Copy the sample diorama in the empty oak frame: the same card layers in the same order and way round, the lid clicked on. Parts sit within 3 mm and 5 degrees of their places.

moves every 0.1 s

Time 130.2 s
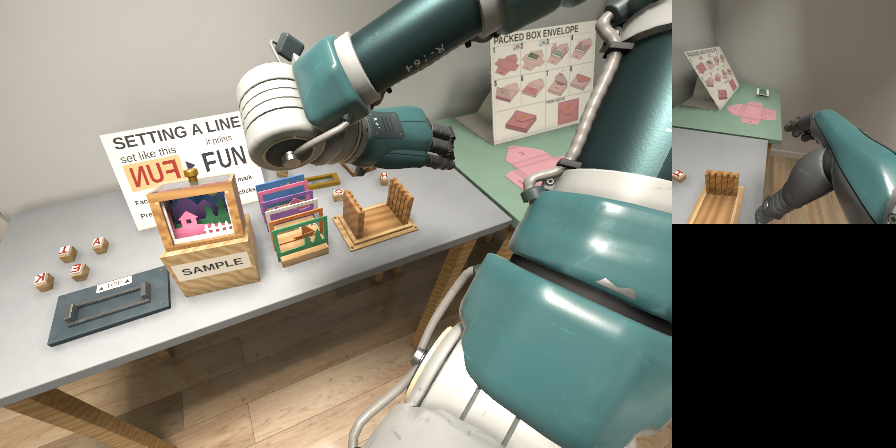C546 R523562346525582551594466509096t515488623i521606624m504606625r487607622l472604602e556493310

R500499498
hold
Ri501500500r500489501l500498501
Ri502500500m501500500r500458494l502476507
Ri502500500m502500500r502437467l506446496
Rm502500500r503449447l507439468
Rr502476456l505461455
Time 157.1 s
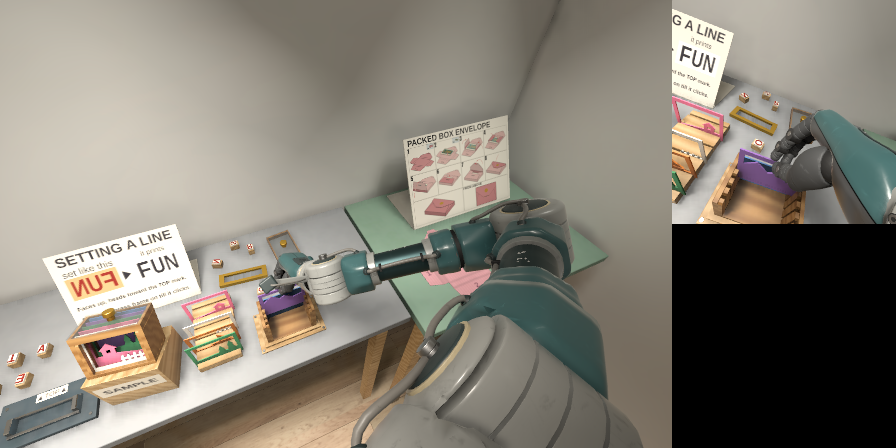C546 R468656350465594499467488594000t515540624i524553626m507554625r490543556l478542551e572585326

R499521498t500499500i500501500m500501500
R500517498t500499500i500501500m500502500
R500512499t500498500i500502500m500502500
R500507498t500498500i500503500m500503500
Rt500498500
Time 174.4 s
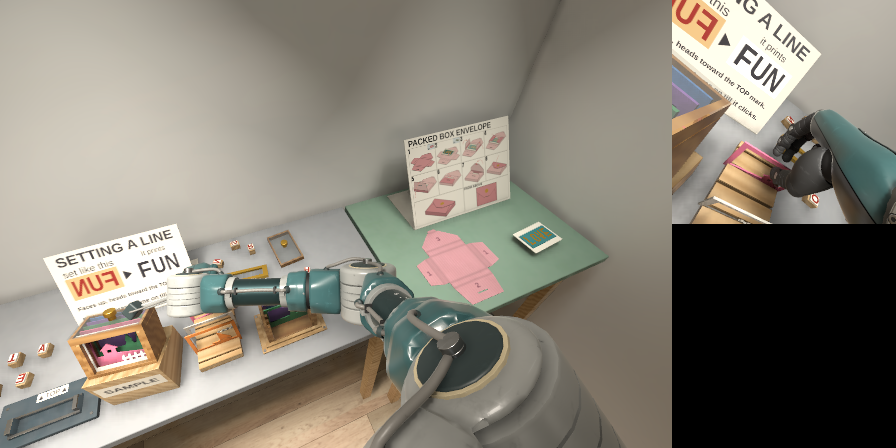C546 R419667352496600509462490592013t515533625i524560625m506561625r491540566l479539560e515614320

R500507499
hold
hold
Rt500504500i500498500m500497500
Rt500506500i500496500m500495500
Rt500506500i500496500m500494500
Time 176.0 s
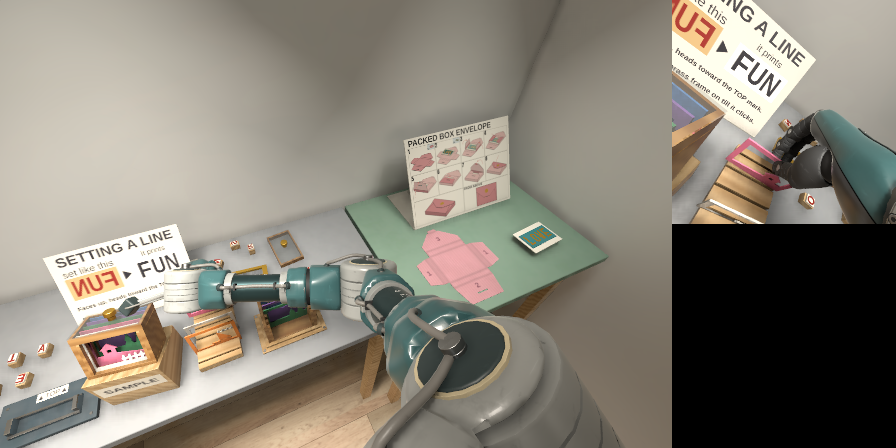C546 R419661352496600509462490592000t515541625i523555625m507554626r490540561l479540555e515613321

R501455499500499499500r500500497l500500498
R502452498500496499500l500500498
R505453498500491499500r500501497l500500498
R512463497500481499500
R518474497501472499500r500501498l500501498e539478519
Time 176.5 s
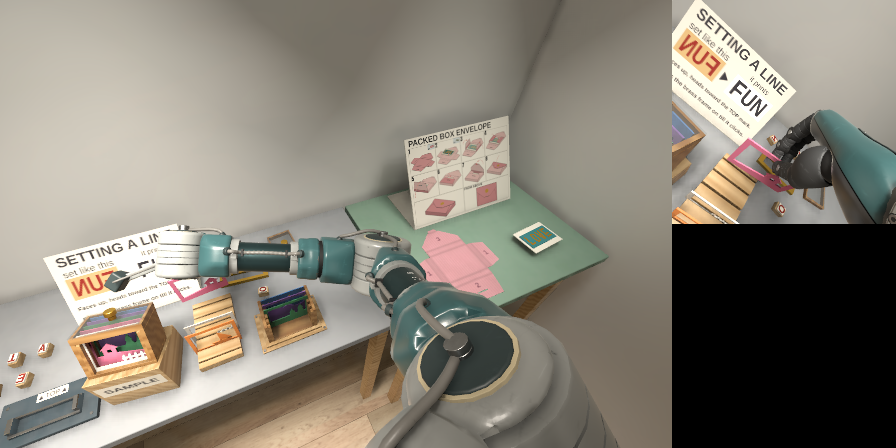C546 R423640351496600509445490583000t515541625i523555625m507554626r490541558l479540553e520606329

R522486496501467500500
R522493496500465500500
R521498496500465499500r500501499l500501499
R520499496501465500500
R520500496500464500500
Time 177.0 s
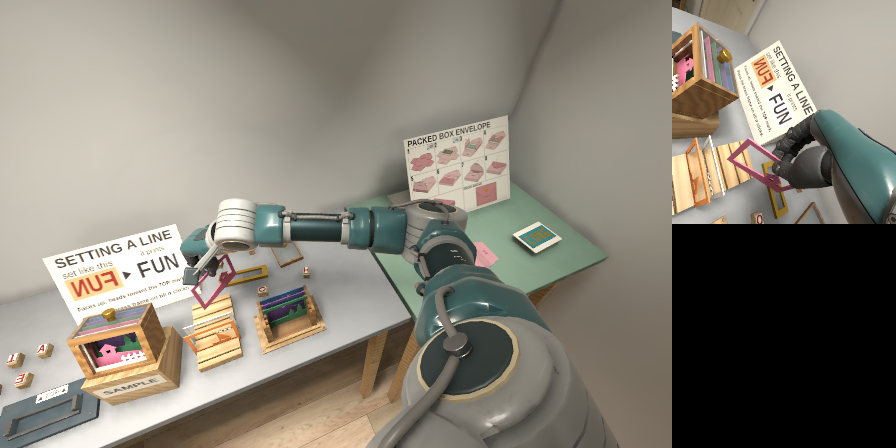C546 R433637349492599507407490536000t515541625i523555625m507554626r490542556l478542551e540594335

R521500496500464500500t500509497r499501499
R521500497500465500500
R521500497501465500500
R521500497501465501500
R520500496500465501500
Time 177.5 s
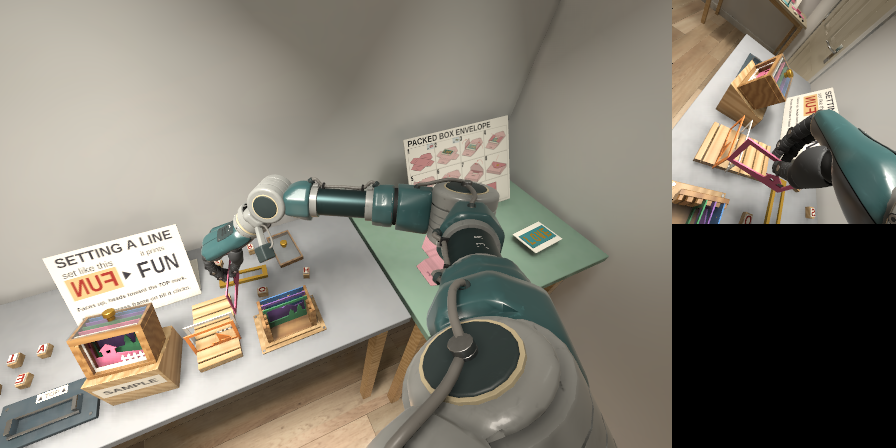C546 R444637348490599503404491474000t515541625i523555625m507554626r489543556l478542551e549585336

R520500496500465501500
R520501496500465501500
R521502497500465501500
R521502497500465501500
R520502496500465501500
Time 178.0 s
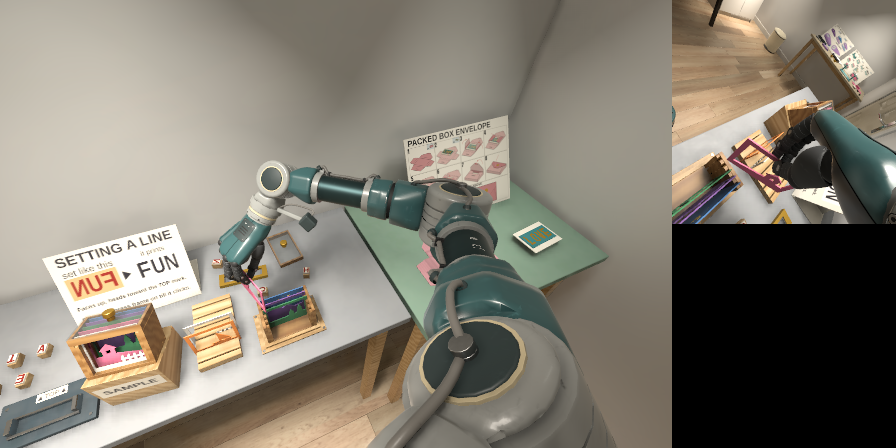C546 R454637347487599497437490423000t515541625i523555625m507554626r489543556l478542551e547586337

R520502496500465500500
R521503496500465500500e482500504
R521503497500465500500e482498504
R521503497500465500500
R520503496501465500500
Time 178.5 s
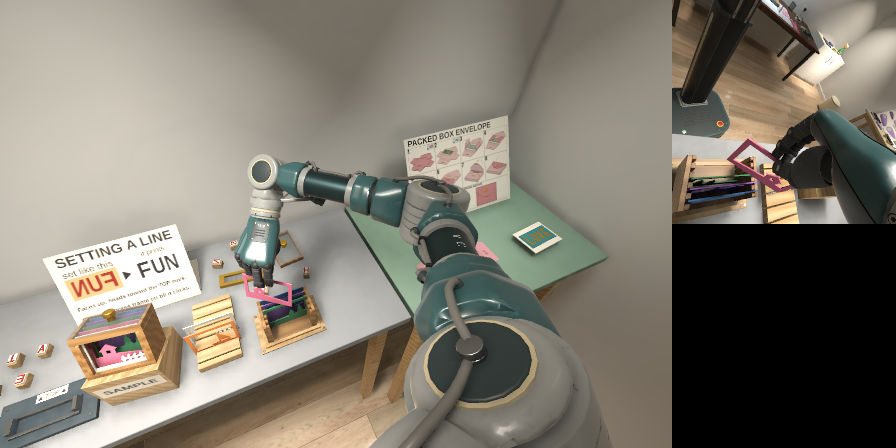C546 R465639345490599491494490401000t515541625i523555625m507554626r489543556l478542551e539586338

R520503496501466500500
R519502497500467500500
R516503497500473500500e491495503
R511502497500481500500e495491504
R506501498500490499500e496493503
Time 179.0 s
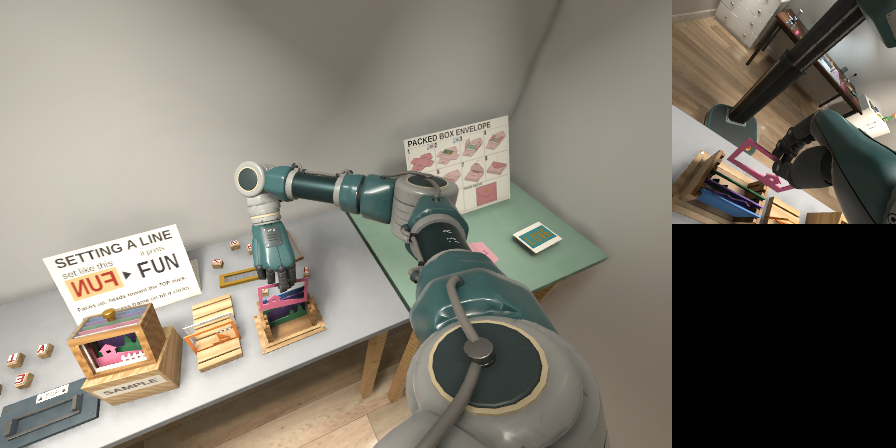C546 R473640344493599487539491408000t515541625i523555625m507554626r489543556l478542551e535584340

hold
hold
hold
R500506499503497500500
R499513499504495500500
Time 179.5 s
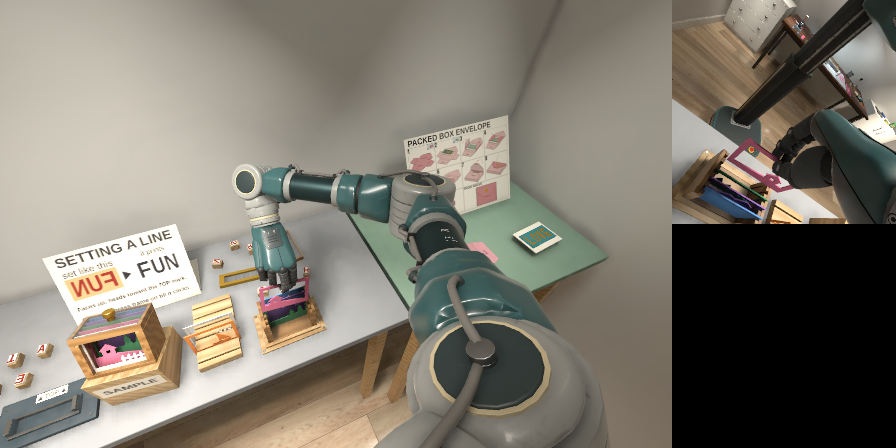C546 R473641344494599489541492409000t515541625i523555625m507554626r489543556l478542551e534584340

R499515498503496500500
R500513498
R502510499
R502509499501500499500
R499507498502500497500
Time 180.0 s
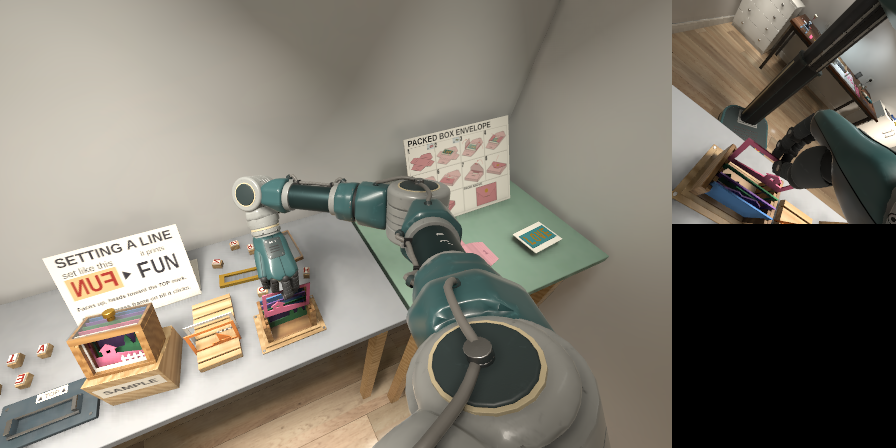C546 R473648345496600491544494411000t515541625i523555625m507553625r489543556l478542551e533586339

R495507496503500494500
R493507496503500493500e484501500
R493507496503500494500e485499501
Re491498501
hold
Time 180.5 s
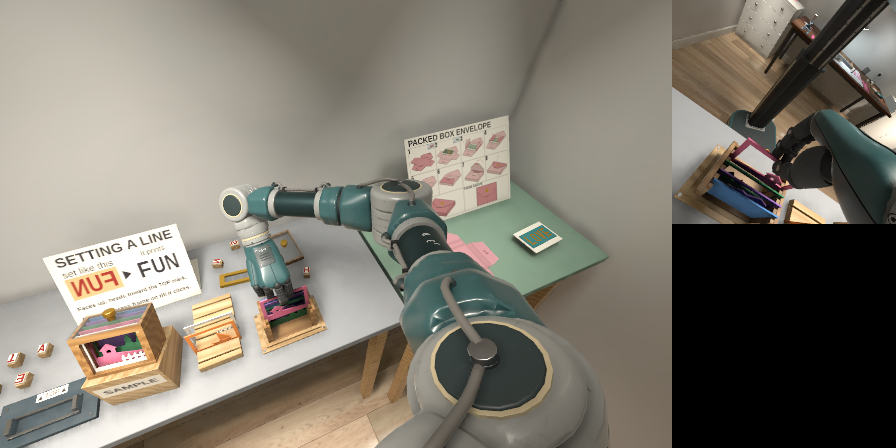C546 R471651344505600495544494410000t515541625i523555625m507553625r489543556l478542551e527586339

hold
hold
R500511498
R500522497501499500500t500507498i500497499m499496499
R501526497t500502499i500499499m500499499
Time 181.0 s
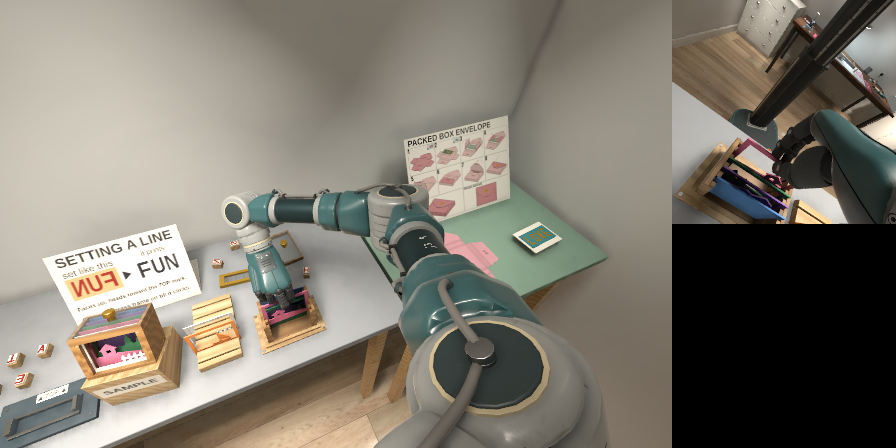C546 R471657343505600496544494411000t515541625i524555625m507553626r489543556l478542551e526588339

R501521498t500499500i500501500m500501500
R500517498501500501500t500499500i500502500m500502500
R500512498t500499500i500502500m500502500
R500506499t500498500i500503500m500503500
Rt500497500i500503500m500503500
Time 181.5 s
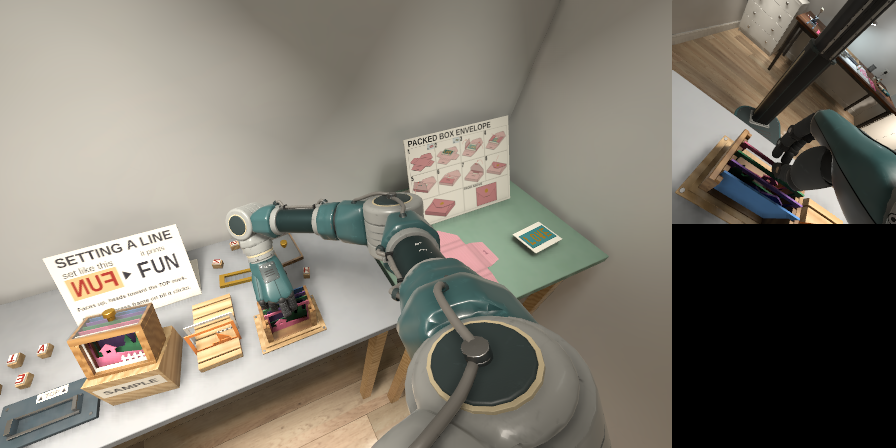C546 R471664344504600497545495411003t515539625i524558625m507557626r489543556l478542551e524591337

R500500498t500496500i500501500r500500501l500500501
Rt500495500i500499500
Rt500495500
hold
R500498499t499493501i500502500m500503500r500499501l500499501
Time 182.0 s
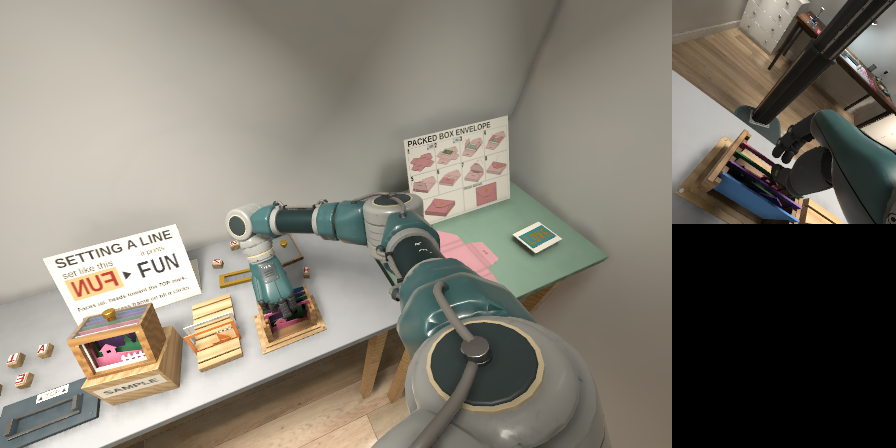C546 R471664343504600497545495411007t515537624i524558625m507558626r490542557l478542552e524591337

R499490499500504499500t499492501i500503500r500500502l501498504
R497482499500509499500r500498506l501499503
R494482499500518498500l501498504
R491487499500526498500t500502500r500500504l501498503
R489493498499531497500m500499499r500501503l501499503e508500500
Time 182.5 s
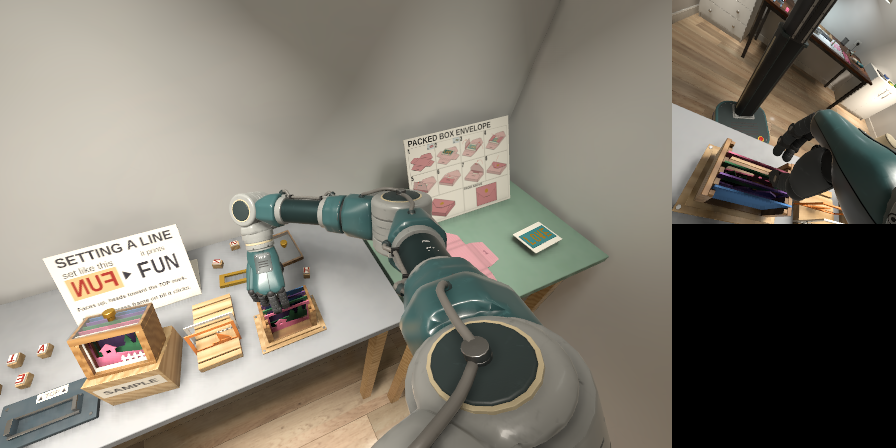C546 R468657344505600495517494402016t514530625i524561625m507561626r490541563l479539557e527590338

R489496498499532497500t501503499r500500502e510499500
R490498499499532497500t500502500r500500502l500500502e513500499
R490498499499532498500t500501500e516501499
R490498499499533498500r500500501l500500501e519501498
R489498498499533498500e519500498
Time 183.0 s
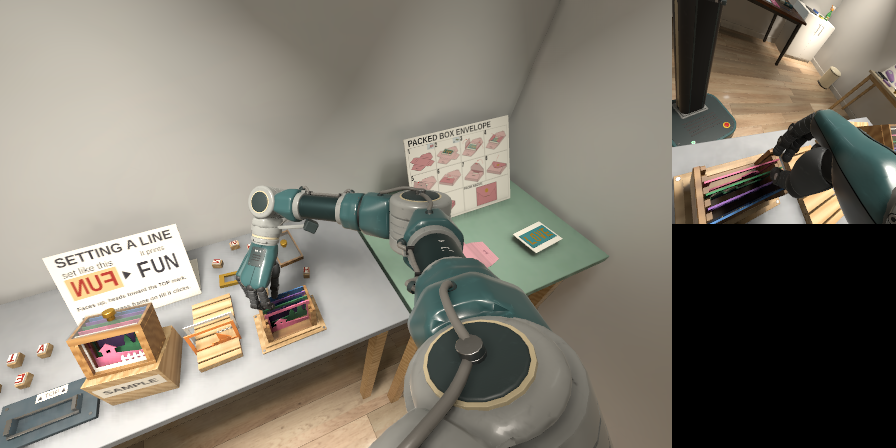C546 R463656344506599489459493409013t515533625i524561625m507560625r490541566l478539559e534590337

R489498499498532498500
R490499499498532498500
R490499499498532499500
R490500498498532499500
R490500498498533499500
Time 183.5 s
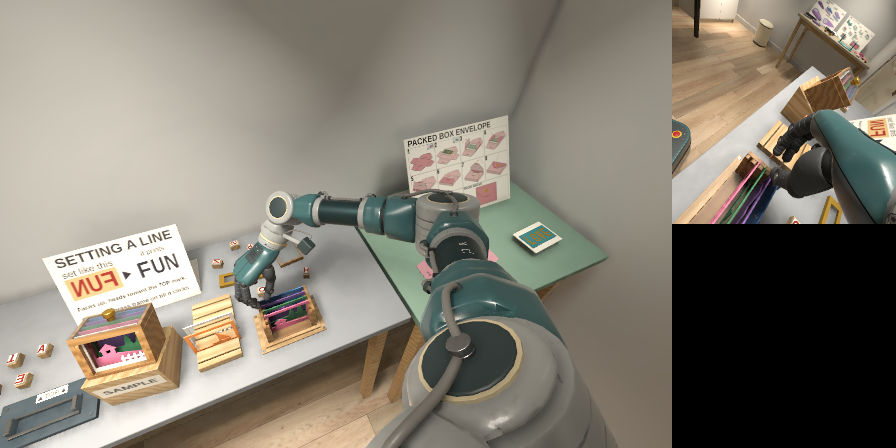C546 R457656344502599483419491441013t515533625i524561625m507560625r490541566l478539559e545590336

R490501498498533499500
R490501499498533500500e519494497
R490501498497532501500e516491499
R491502498497532501500
R491502498498532500500
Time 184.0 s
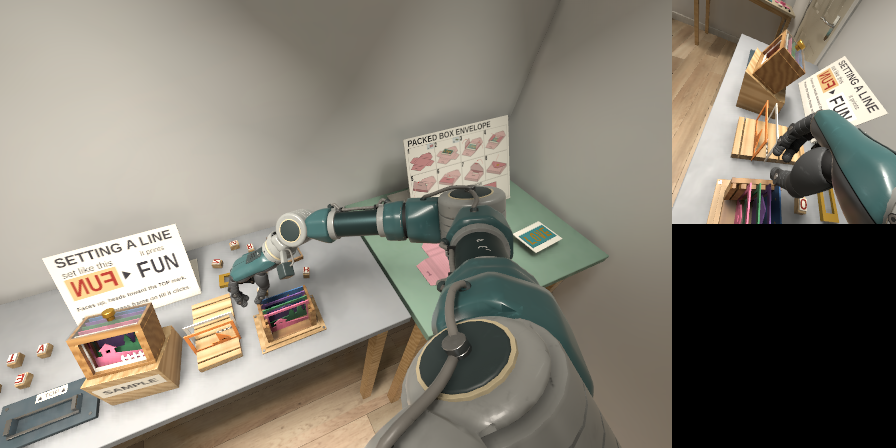C546 R451657344490598480401490502013t515533625i524561625m507560625r490541566l478539559e553586335

R491503498498531500500e508497498
R490502497498529501500e507510493
R491502497498529502500e508524486
R491502497498530502500e506531482
R491502498498532502500
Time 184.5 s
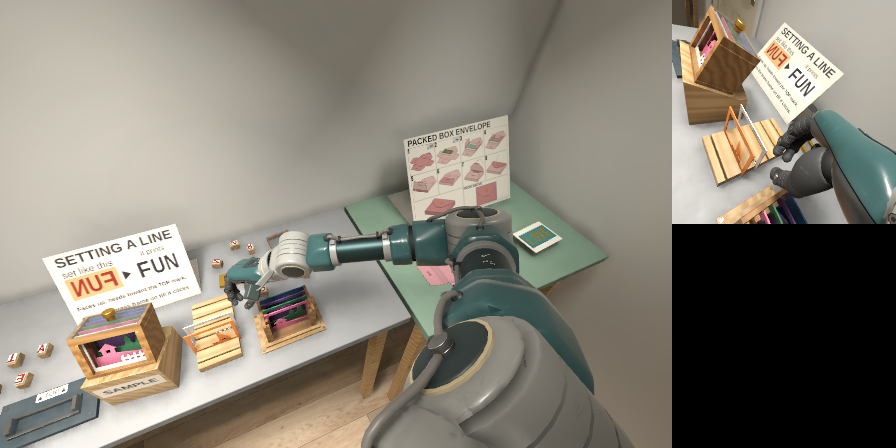C546 R446658343478596484415489551013t515533625i524561625m507560625r490541566l478539559e557593330

R490503499498533502500
R489503499498533502500
R490503499499532501500
R492503499499528501500
R494502498499522501500
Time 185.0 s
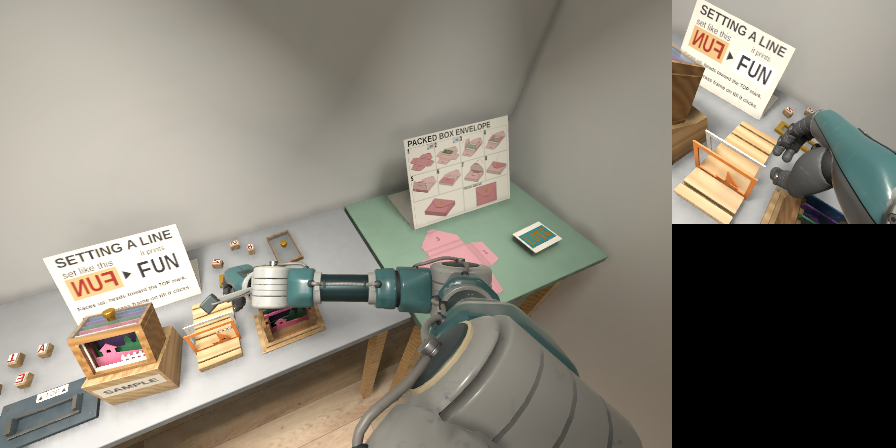C546 R441660344469595495453489588013t515533625i524561625m507560625r490541566l478539559e552612319

R496501498500514500500
R498501499500506500500
hold
hold
R500499498
